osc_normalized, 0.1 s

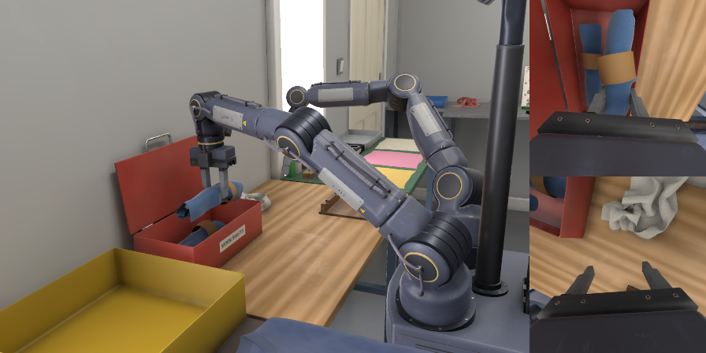R 574 -217 150, 10 25 -96, 43 -88 -19, 88. L 619 106 169, -4 0 -100, -100 0 4, 39. Camera -61 1112 560, 45 -85 -28, -89 -46 -4

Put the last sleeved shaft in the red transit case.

[0.033, 0.009, -0.015, -0.044, 0.039, -0.087, -0.60, 0.000, 0.000, 0.000, 0.000, 0.000, 0.000, 0.46]
